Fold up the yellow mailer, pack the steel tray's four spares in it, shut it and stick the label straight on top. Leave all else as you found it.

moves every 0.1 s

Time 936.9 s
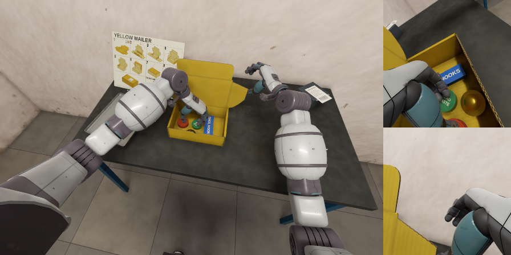C554 R564633409459572556515445582073t521511653i530604655m506605654e585648250 L499673383479598500402479502051t522478653i530407654m506405654e410628306 E511554

L500508499
hold
Li500497501
L498507500
Li501495502
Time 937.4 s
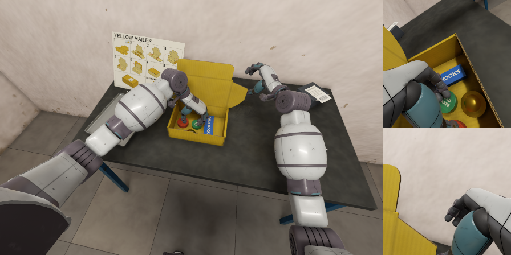C554 R564633409459572556515445582073t521511653i530604655m506605654e585648251 L499674383481598500402481502050t522478653i530409654m506406654e410628306 E511554

L498508500
L499510500i501494502
L499511500
L498511500i500492501
Li500490501
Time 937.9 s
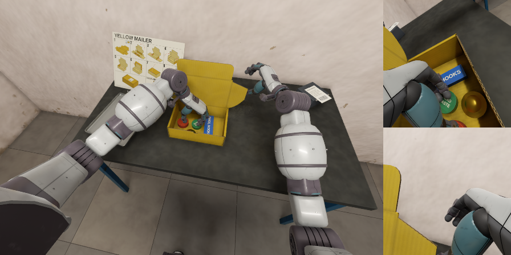C554 R564633409459572556515445582073t521511653i530604655m506605654e585648251 L499674384481598500402481502049t522478653i530410654m506406654e410628307 E511554

hold
Li500489501m500500501
Li500488501
Li500488501
R499499498501501500500 Li500487502
R495499490503501499500
R491499482503501499500 Li499486502
